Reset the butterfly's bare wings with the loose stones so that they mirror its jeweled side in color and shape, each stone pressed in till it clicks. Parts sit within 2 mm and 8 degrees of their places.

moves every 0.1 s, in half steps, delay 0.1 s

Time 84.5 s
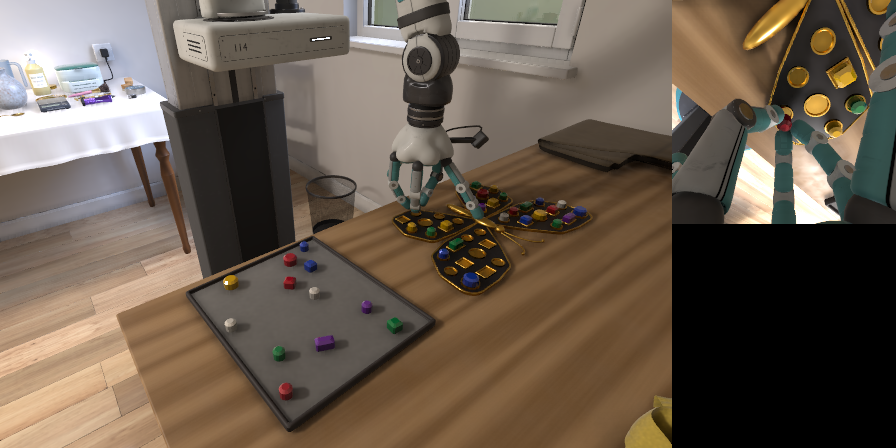C531 R535587414500600500420500440013t500486646i608465634m509512647r491512647l392465634e502431439

R497508501
R498504499
hold
hold
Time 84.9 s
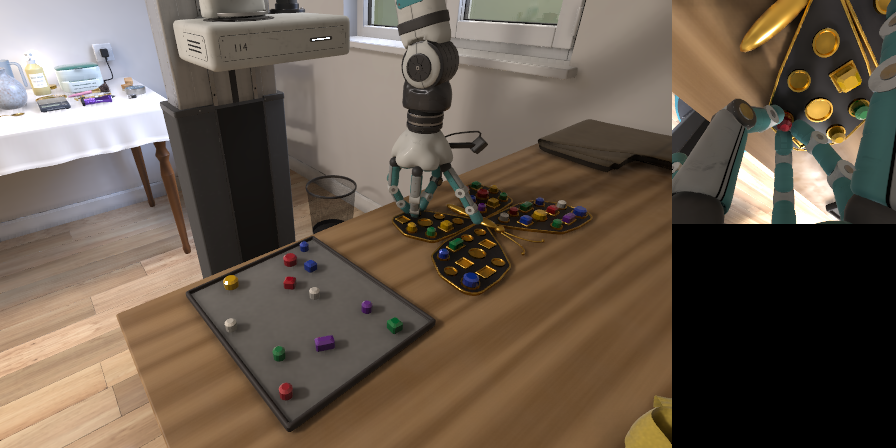C531 R535589414500600500420500440013t500486646i608465634m509512647r491512647l392465634e503432439

R497498501
hold
Rt500501500r501500500
Rr501500500
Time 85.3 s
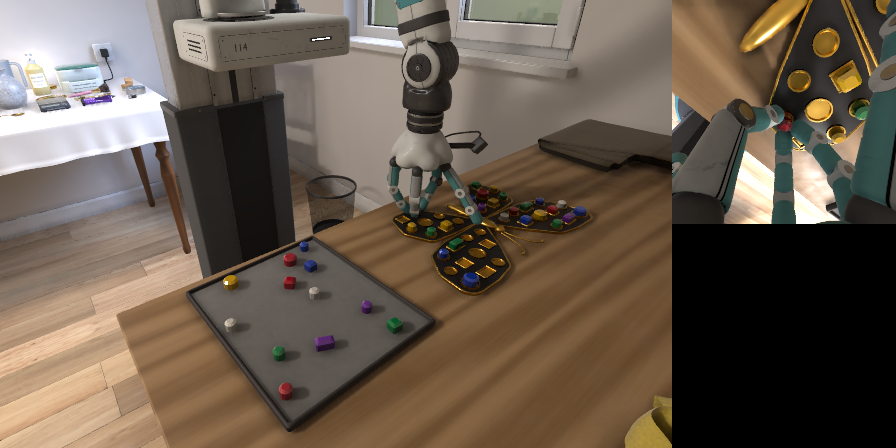C531 R535589414500600500420500440013t500486646i608465634m509512647r491512647l392465634e503432439

Rt500499500m500501500r500501500
Rm501501500r499500500
Rt500499500m501501500r499501500
Rt500499500m501501500
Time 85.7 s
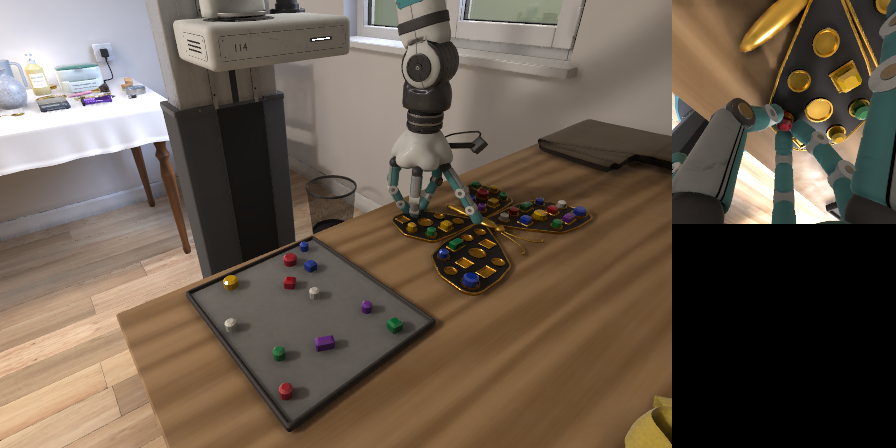C531 R535589414500600500420500440015t500485647i608465634m509513647r491512647l392465634e503432439

Rt500497500m502503500r498503500
Ri503499498r499502500l497499498
Rt500497500i504499497m501502500l496498497
Ri504498496
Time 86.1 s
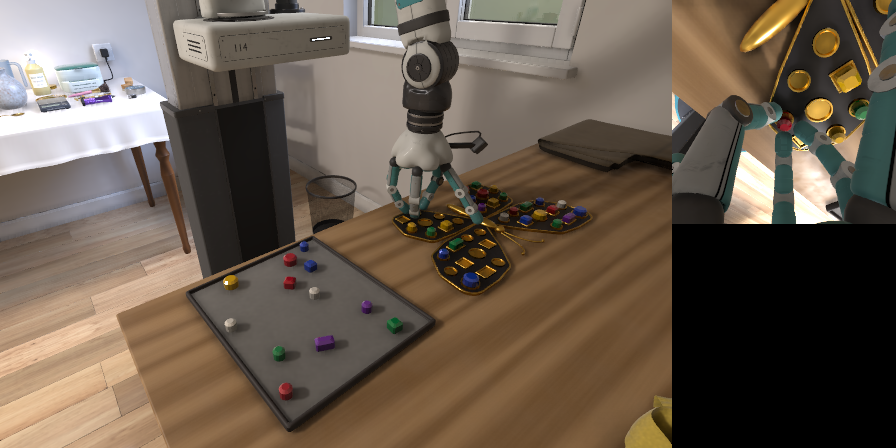C531 R535589414500600500420500440020t500483647i609465633m511515647r489514647l390465632e503432439

R497496501l498499498
R497486501
R497476501t500502500m499498500r501498500
R498476499t500505500i501500499m497495500r503496500
